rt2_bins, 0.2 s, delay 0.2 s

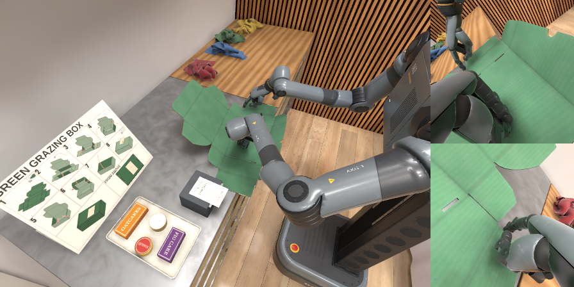R 575 -258 817, -9 -18 -98, 99 9 -11, 0, tips 35 77 94, 30 116 118, 6 40 64, -13 37 60. L 534 26 818, 1 0 -100, -8 100 0, 0, tips 14 -38 121, 24 -48 124, 6 -50 124, -13 -52 121. Base. Camera 356 658 1555, 30 -59 -75, -89 -45 -1

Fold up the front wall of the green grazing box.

0 123 127 132 128 128 126 255 128 128 128 128 125 128 128 128 128 128 128 128 128 128 128 128 128 128 255 128 128 128 128 128 128 128 128 128 128 128 128 128 128 128
